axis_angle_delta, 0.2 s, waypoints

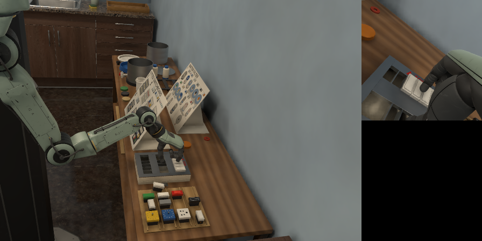R 181 593 76, 1 1 -100, 40 92 2, 32, tips 20 21 149, 20 91 150, 8 52 90, -13 49 80. Base. Camera 1085 -116 927, -67 55 -49, 58 81 12

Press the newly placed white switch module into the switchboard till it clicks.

position: 1.2 -1.4 1.5; rotation: -0.72 0.52 0.46 0.7; gripper: 2.0; thumb: -0.1 1.0 0.0; index: 0.0 -1.0 0.0; middle: 0.0 0.0 0.0; ring: 0.0 0.0 -0.1
